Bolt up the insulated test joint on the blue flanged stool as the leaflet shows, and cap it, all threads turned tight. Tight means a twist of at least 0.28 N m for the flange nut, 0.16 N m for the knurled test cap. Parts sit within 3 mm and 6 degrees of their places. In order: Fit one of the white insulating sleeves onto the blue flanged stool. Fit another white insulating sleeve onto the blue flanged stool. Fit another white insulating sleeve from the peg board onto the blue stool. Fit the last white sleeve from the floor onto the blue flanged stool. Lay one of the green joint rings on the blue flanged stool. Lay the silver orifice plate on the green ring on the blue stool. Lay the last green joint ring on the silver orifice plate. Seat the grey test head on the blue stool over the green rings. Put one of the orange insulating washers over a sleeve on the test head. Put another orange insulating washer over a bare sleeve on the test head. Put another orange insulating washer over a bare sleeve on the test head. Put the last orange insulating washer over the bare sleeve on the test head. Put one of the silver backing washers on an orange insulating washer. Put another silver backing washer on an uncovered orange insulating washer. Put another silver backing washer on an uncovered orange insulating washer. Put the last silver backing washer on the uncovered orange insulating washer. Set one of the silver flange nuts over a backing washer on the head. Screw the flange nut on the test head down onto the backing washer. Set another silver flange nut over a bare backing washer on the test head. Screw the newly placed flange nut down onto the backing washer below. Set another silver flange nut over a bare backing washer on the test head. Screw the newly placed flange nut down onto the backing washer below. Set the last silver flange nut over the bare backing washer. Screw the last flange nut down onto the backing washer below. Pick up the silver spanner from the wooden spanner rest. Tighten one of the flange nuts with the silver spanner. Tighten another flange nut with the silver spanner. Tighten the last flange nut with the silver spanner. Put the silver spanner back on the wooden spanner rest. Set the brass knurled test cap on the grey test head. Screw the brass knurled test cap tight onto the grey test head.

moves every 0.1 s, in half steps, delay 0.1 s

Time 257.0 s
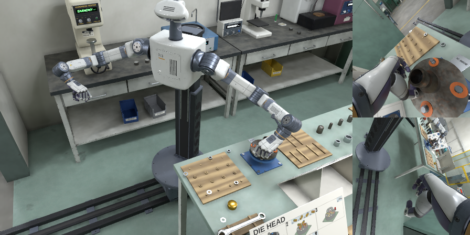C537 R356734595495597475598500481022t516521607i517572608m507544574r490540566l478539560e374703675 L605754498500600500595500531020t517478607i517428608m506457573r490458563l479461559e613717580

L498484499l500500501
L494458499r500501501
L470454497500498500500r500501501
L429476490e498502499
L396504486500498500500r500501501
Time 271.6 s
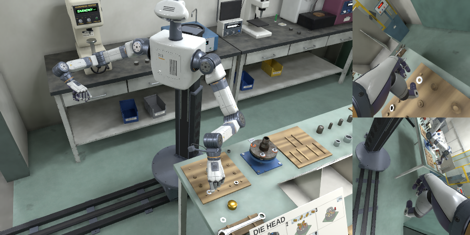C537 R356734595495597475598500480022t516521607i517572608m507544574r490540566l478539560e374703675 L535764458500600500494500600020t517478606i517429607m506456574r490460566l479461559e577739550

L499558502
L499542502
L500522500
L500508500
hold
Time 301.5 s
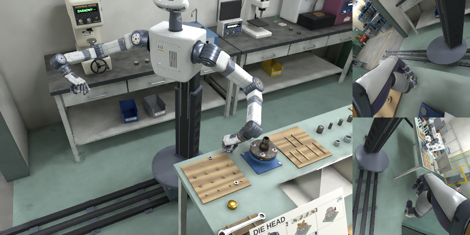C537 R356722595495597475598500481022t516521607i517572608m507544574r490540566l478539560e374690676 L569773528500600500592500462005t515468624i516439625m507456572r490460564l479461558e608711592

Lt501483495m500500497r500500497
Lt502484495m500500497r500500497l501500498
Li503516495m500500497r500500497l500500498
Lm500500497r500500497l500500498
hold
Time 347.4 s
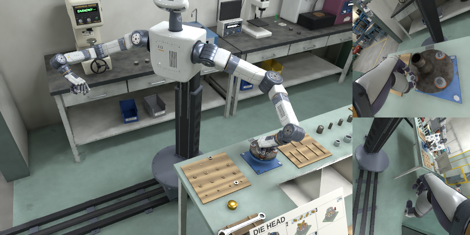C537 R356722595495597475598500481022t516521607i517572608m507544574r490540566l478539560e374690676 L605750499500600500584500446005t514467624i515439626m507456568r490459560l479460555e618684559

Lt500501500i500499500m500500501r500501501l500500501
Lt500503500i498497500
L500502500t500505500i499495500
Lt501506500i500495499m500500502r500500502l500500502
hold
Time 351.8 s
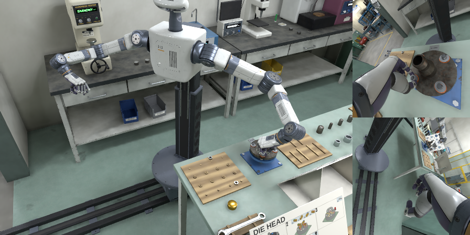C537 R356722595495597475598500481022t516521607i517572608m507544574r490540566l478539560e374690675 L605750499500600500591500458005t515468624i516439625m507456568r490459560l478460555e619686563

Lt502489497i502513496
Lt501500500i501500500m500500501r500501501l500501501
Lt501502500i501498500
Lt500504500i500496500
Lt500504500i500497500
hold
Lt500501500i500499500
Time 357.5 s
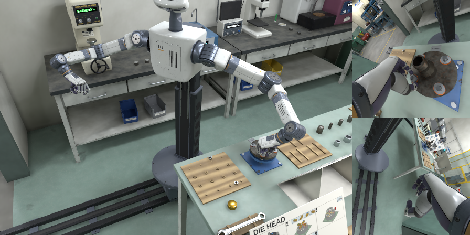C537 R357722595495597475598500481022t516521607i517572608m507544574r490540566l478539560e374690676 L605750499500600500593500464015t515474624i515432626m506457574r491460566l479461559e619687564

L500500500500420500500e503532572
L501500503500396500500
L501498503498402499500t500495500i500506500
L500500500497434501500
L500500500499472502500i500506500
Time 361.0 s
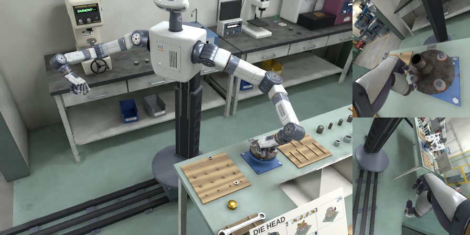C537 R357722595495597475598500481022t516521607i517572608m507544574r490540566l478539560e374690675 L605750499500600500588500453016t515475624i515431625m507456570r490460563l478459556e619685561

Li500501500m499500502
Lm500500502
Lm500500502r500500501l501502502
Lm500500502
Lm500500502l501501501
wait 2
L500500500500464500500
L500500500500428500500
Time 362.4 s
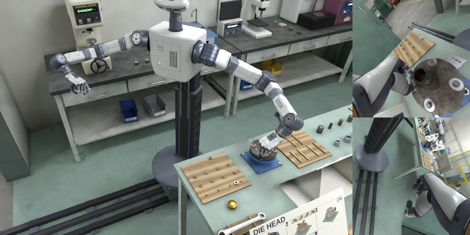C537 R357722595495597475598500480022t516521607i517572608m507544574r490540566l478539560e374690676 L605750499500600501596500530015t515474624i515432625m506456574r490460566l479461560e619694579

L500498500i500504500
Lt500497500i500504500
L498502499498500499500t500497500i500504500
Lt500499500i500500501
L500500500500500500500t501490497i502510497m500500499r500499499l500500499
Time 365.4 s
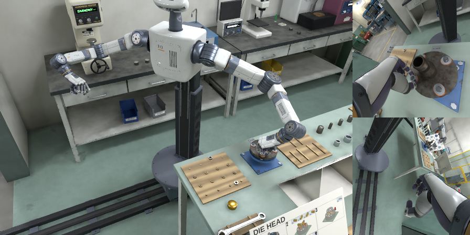C537 R356722595495597475598500481022t516521607i517572608m507544574r490540566l478539560e374690676 L605750499500600500594500466010t515471624i515435626m507456567r490459560l478460555e619687565

Lt500505500i500495499r500499503l501501503
Lt500502500i500498499m500500502r500499503l501501503
Li499500500m500500502r500500502
Li500501500r500500502l500500502
Lm499500502
Li500501500m499500502r500501501
Lm500500502r500501501
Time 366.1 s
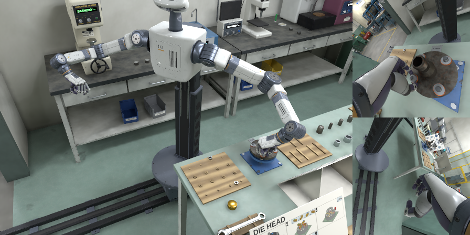C537 R357722595495597475598500481022t516521607i517572608m507544574r490540566l478539560e374690676 L605750499500600500594500466016t515475624i515432625m506456572r490459565l478461559e619687565

Lm500500502
Lm500500502r500501501
hold
L500500500500502500500m500500501
L500500500500504500500
L500500500500506500500t500496500i500504500
hold
Lt500496500i500504500
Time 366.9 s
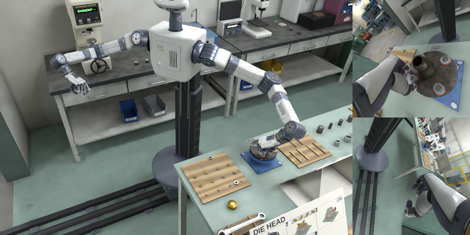C537 R357722595495597475598500481022t516521607i517572608m507544574r490540566l478539560e374690676 L605750499500600500593500463012t515473624i515434625m506457574r490460566l478461559e619687564

Lt500497500i501505500
Lt500497500i500503500
Lt500501500i500501500
L500500500t501494499i501507498m500500499r500500499l501500499
Lt500493498i501509497m500500498r500499498
L500500500500506500500i501508498l500500498
L500500500500520500500t500494498m500500498
L501500498500530500500t500493498i501508498r500500499l500500499
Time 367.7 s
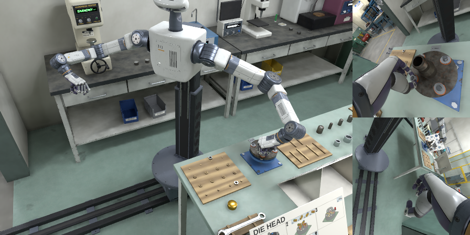C537 R356722595495597475598500481022t516521607i517572608m507544574r490540566l478539560e374690676 L605750499500600500593500462006t515469624i515438625m506456572r490459564l479461558e619687564

L501500498501534498500t501492498i502510497r500500498
L500500500501536498500t501491498i502511497m500500499l501500499
L500500500500536500500t500490497i502512496e498476472
L502502501500536500500
L502500501500536500500t500488496i502514495m500500499r500500499
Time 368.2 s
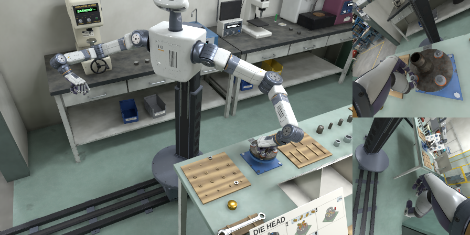C537 R356722595495597475598500481022t516521607i517572608m507544574r490540566l478539560e374690675 L605750499500600500577500436006t516468624i516438625m506456571r490459562l479461556e618682556

L500500500500534500500t500486496i502515495m500500498l500499499
L500500500502534501500t501485496i503516495
L501500498500536500500t501484495i503517494r500499499
L500500500500536500500t501483494i503518493
L500500500500536500500t501482494i503520493m500500499l500500499
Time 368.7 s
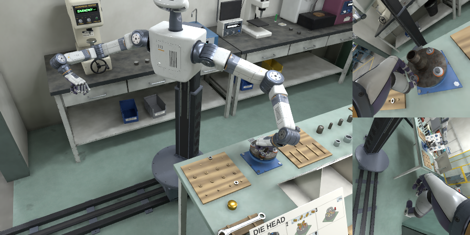C537 R356722595495597475598500481022t516521607i517572608m507544574r490540566l478539560e374690676 L605750499500600500554500416005t516467624i516438625m507456569r490459561l479460555e617678551

L500500500500534500500t501481493i504521492r500500499
L502502501500528500500
Lt501479492i504523491m500500499
hold
Lt502477491i503525489r500500499
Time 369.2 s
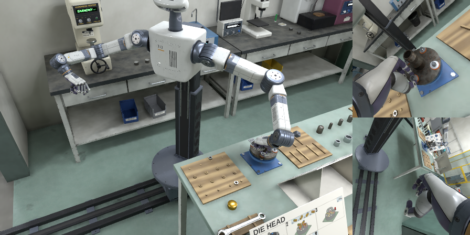C537 R356722595495597475598500480022t516521607i517572608m507544574r490540566l478539560e374690676 L605750499500600500535500406005t515467624i516439625m507456568r490459560l478460555e616676549

Lt501488497i502513496
Lt501500500i499500500r500500501
Lt502502500i498498500r500500501
Lt502504500i499496500
Lt501504500i499495500
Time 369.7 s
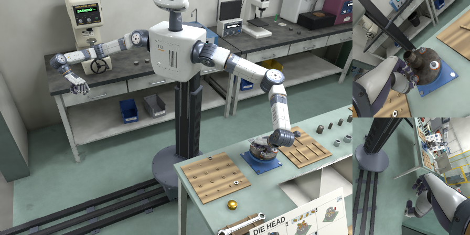C537 R356722595495597475598500481022t516521607i517572608m507544574r490540566l478539560e374690676 L605750499500600500535500406008t514470624i517437626m507456567r490459561l478460555e616676549

Lt501503500
hold
L498498499m500500502r500500501l500500501
Lt500501500m500500504r500500502l500500502
Li499500499m500500505r500501503
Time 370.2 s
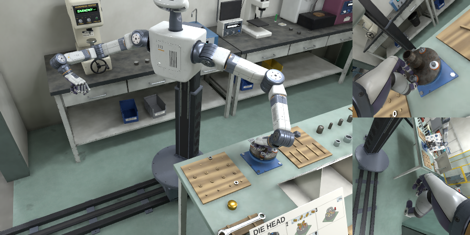C537 R357722595495597475598500481022t516521607i517572608m507544574r490540566l478539560e374690676 L605750499500600500535500406013t515473624i516433626m507456569r490459562l478460556e616676549

Li499500500m500500502r500501503l500500502
Lm500500502r500500502
Lm500500502r500500502l500500502
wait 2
L500500500500462500500l501501501e506508516
L500502500500422500500
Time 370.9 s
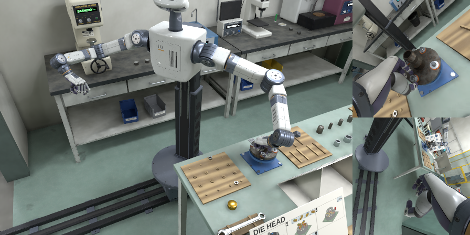C537 R356722595495597475598500480022t516521607i517572608m507544574r490540566l478539560e374690676 L605750499500600500536500407014t515473624i515432626m507456574r490460566l478460559e616676550

L502502501500396500500
L502500501500394500500
L502500501500394500500e511548583
L500500500500394500500
L500500500500396500500
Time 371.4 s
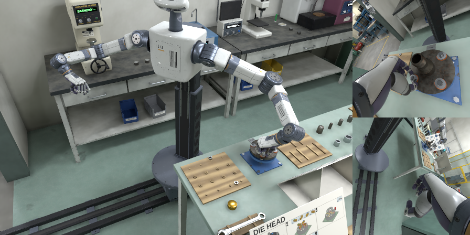C537 R357722595495597475598500480022t516521607i517572608m507544574r490540566l478539560e374690676 L605750499500600500594500466014t515473624i515432626m507456574r490460566l479461559e619688567

L500500500500394500500e499542599
L501500503500396500500
L501500503500400500500t500496501i500507500e481548595
L500500500498436499500
L498500499497470501500t500496500i500502499
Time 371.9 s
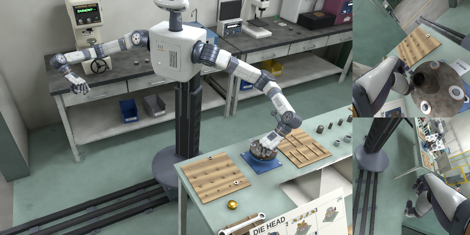C537 R357722595495597475598500480022t516521607i517572608m507544574r490540566l478539560e374690676 L606750499500600501587500549011t515472625i515435626m507456574r490460566l479461559e617699588

Lt500494500
hold
Lt501485495i503518495m500500499r500500499l500500499
Lt502480492i504524492m500500497r500500497l500500497
Lt501483493i503521493
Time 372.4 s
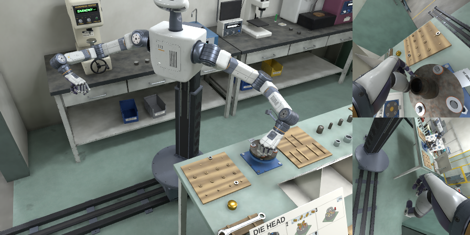C537 R357722595495597475598500481022t516521607i517572608m507544574r490540566l478539560e374690676 L606750499500600499584501555005t516467625i516437625m507456573r490460565l479461559e617699589

L498500499503504499500t501481493i503521493m500500497r500500497l500500498
L500500500503514499500t501479492i503520492m500500497r500499498l500499498
L500502500500526500500t501478492i503521492
L499502502500534500500t501477491i503522491m500500498r500499498
L500500500500536500500t501476491i504523491l500500499
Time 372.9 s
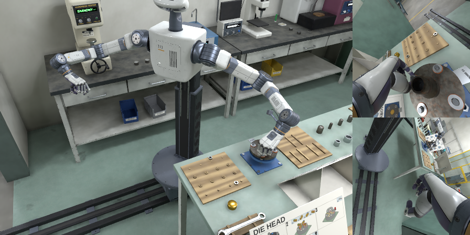C537 R356722595495597475598500481022t516521607i517572608m507544574r490540566l478539560e374690676 L605750499500600500588500547005t516468624i515439625m507456569r490459561l478460555e617698587

L500500500500536500500t502475490i505524490m500500499
L502502501500536500500t502474489i505525489m500500499
L500500500500536500500t501473489i505526488r499499499
L500500500501536498500t501472489i505527488m500500499l501500499
L500500500501534498500t501472488i505528487
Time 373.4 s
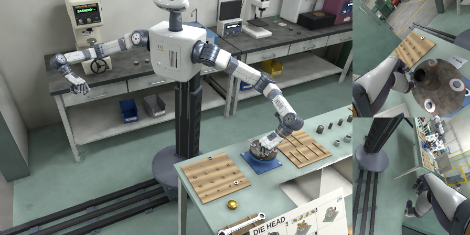C537 R356722595495597475598500481022t516521607i517572608m507544574r490540566l478539560e374690676 L605750499500600500599500516005t517467624i516439625m507456567r490458560l478460554e618695577

L502500501500536500500t501470487i505529486m500500499r500500499
L501502503500536500500i505530485l500499499
L501502503500536500500t502469486i505531485m500500499
L500500500501534498500t502468485i506532484
L502500501502532501500t502467484i507533483m500500499
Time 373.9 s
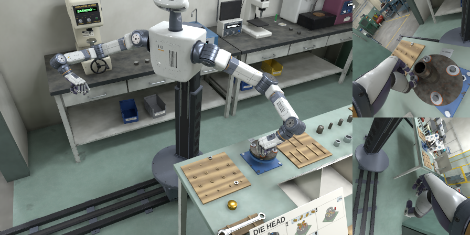C537 R356722595495597475598500480022t516521607i517572608m507544574r490540566l478539560e374690676 L605750499500600500599500486004t517467624i515439625m507456566r490458559l478459553e618692570

L502500501500522500500
L502500501500510500500t502466483i507535481r500499499
hold
Lt501472488i506529487m500500499
Lt500490497i502510497r500501500
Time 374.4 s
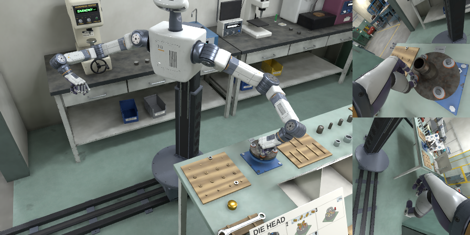C537 R356722595495597475598500480022t516521607i517572608m507544574r490540566l478539560e374690676 L605750499500600500596500474004t517467624i515439625m507456565r490457558l478459553e618691567

Lt500501500i500499500m500500501r500501501
Lt500503500i500497500m500500501
Lt501505500i500496500
Lt499507500i500495500m500500502r500501503l500502502
Lt499505500r500502503l500501504
Lt498502500i499499500m500502505r500502504
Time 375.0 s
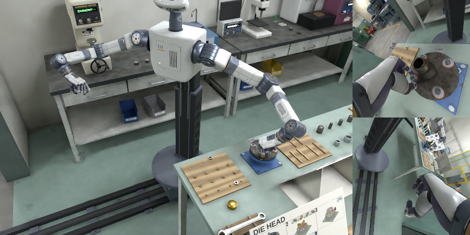C537 R357722595495597475598500481022t516521607i517572608m507544574r490540566l478539560e374690676 L606750499500600500597500474014t517474624i515432626m507456567r490459560l478460554e618691567

Lr500501503l500500503
Li500501500m499501504
Lr500500502l500500502
Lm500500502l501500501
Lm500499502l501500501
Lr500499501
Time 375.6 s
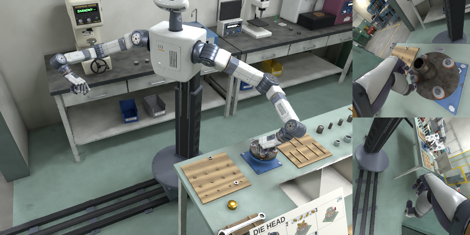C537 R356722595495597475598500480022t516521607i517572608m507544574r490540566l478539560e374690676 L605750499500600500597500474015t515475624i515432626m506457573r490460565l479460559e618691567

Ll500501501
Lm500499501
hold
L500500500500496500500
L500500500500494500500t500496500i500506500
hold
Lt500496500i501507499
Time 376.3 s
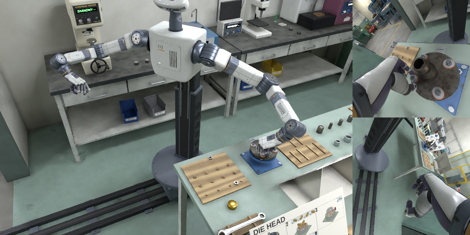C537 R356722595495597475598500481022t516521607i517572608m507544574r490540566l478539560e374690676 L605750499500600500597500477010t515472624i515436626m506456574r490460566l478461560e618691568

Lt500496500i500502499
hold
Lt500501500
L500500500t501485495i503518494m500500498r500500499l501500499
Lt503469487i506533485m500500497r500500497l501500497
Lt505460478i509542475m500500497
Lm500500497r500500497l501500497
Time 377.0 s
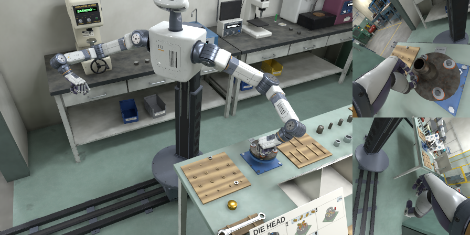C537 R356722595495597475598500480022t516521607i517572608m507544574r490540566l478539560e374690676 L605750499500600500597500477004t516467624i516439625m507456572r490460564l479461558e618691568

L502500501500508500500t504460478m500500497r500500497l501500497
L500500500500520500500t504461479m500500497
L499500502500532500500t504462479i509541475m500500497r500500497l500500498
L499500502500536500500
L499500502501536498500m500500497r500499497l500499498e501476470
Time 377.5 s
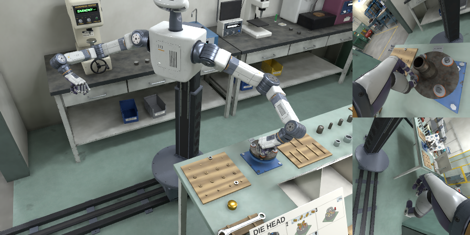C537 R357722595495597475598500481022t516521607i517572608m507544574r490540566l478539560e374690676 L605750499499600500593500463004t517466623i515439625m507456568r490460560l479461554e618689564

L499500502501536498500
L501500503500536500500m500500497
L502500501500536500500m500500497r499499499l500499499
L501500503500534500500e500478473
L500500500500536500500e500464471
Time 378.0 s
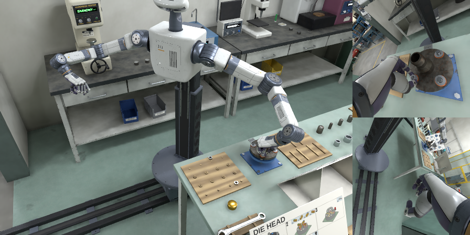C537 R356722595495597475598500480022t516521607i517572608m507544574r490540566l478539560e374690676 L605750499500600500578500437004t517466623i515439625m507456563r490459557l479459552e617684557

L501500503500536500500t502462479m500499500r500499499l500499499
L501500503500536500500e499470475
L501500503500536500500
L502500501500536500500
L502500501500528500500
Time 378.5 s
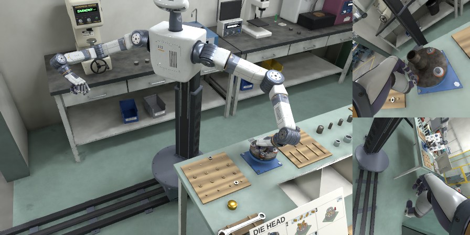C537 R356722595495597476598500480022t516521607i517572608m507544574r490540566l478539560e374690676 L605750499500600500556500417004t517466623i515439625m507455563r490458556l478458551e617677551

L501500503501516498500
hold
hold
Lt500479492i504523491
Lt501500500i500501500
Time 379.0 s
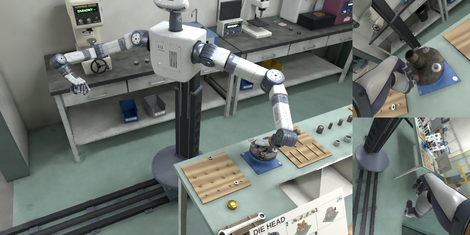C537 R356722595495597475598500481022t516521607i517572608m507544574r490540566l478539560e374690676 L605750499500600500547500412004t517466623i515439625m507455563r490458556l478458551e617676550

L502500501t500502500i500498500
Lt500503500i500496500
Lt500505500i500494500m500500502r500501502l500501501
Lt499506500i500494500m500502506r500503503l501503503
Lt499504500i500498500m499500506r500501506l501502505
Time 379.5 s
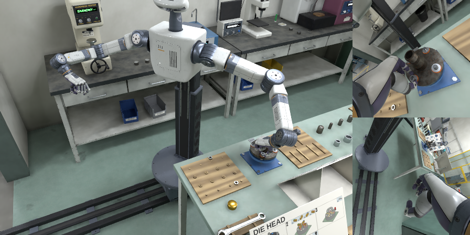C537 R357722595495597475598500481022t516521607i517572608m507544574r490540566l478539560e374690675 L606750499500600501547500412013t517472624i515433625m507455564r490459557l478459552e617676550

Lm499500506r500500504l500501503
Lt499500501m500500502r500501503l500500502
Lm500500502r500500502l500500502
Lm500500502r500500502
Lr500500502
Lm500500502r500500502l500500502
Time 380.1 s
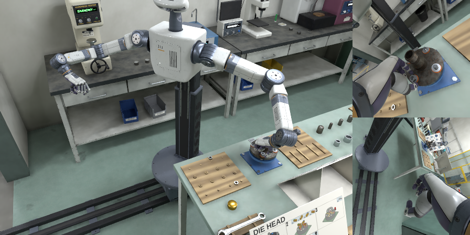C537 R357722595495597475598500481022t516521607i517572608m507544574r490540566l478539560e374690676 L605750499500600500547500412015t515474625i515432625m506456572r490460565l478461558e617676550

Lm500500502r500500502
hold
L500500500500496500500l501500501
L500500500501470498500m500500501
L498500499504440495500
L500500500505422494500e509526533
L501500498507420495500
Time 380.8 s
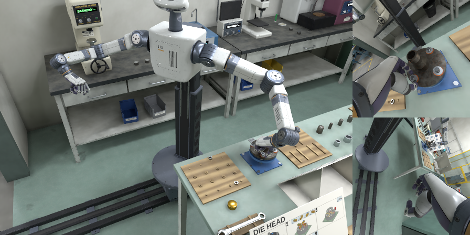C537 R356722595495597475598500481022t516521607i517572608m507544574r490540566l478539560e374690676 L605750499502600502568500427015t515474625i515432625m506456574r490460566l479461559e617680554

L501502498507420495500
L499502497508420497500
L501500498508420497500e508526553
L503500499507424499500t500494500i500504500
L502500501505450498500
